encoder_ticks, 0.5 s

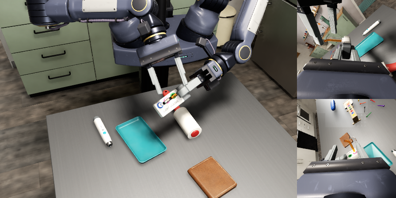R joints 38 59 88 106 72 -67 85, 586 -102 241, 73 21 -65, -7 -92 -38, 60. L joints -4 45 7 102 99 38 -24, 556 -66 180, 40 -87 -27, -64 -5 -77, 26. Torso joints 538. Camera 1110 -258 710, -71 13 -69, 17 99 1
2478,2723,3050,3253,2866,1291,3010,60,1998,2562,2127,3207,3179,2476,1774,26,538

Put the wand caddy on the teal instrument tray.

2363,2715,3032,3095,3027,1152,3071,60,1923,2540,2090,3218,3355,2403,1461,0,538
